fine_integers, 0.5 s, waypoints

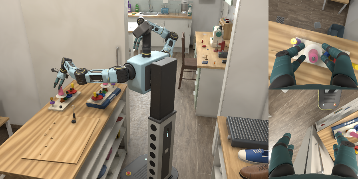R 392 -330 396, 0 0 -100, 0 100 0, 112, tips 19 -66 131, 19 66 131, -19 66 131, -19 -66 131. L 671 369 166, 32 30 -90, 68 -73 0, 43, tips 19 29 131, 19 -29 131, -19 -30 131, -19 30 131. Base. Camera -975 1264 979, 61 -67 -43, -74 -67 -1
39235,-33039,39637,1,-31393,9,11170,1856,-6587,13115,1857,6571,13121,-1857,6571,13121,-1857,-6572,13120,67078,36938,16629,-27109,-10655,-6234,4252,1862,2938,13122,1857,-2934,13103,-1857,-2966,13098,-1857,2972,13101,0,0,0

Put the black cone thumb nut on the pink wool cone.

39223,-33074,39631,0,-31389,-2,11170,1856,-6583,13116,1857,6567,13123,-1857,6567,13122,-1857,-6567,13123,61308,39436,20867,-27841,-7951,-7811,4342,1863,3007,13100,1857,-3041,13075,-1857,-3013,13094,-1857,3033,13095,-1,-2,2
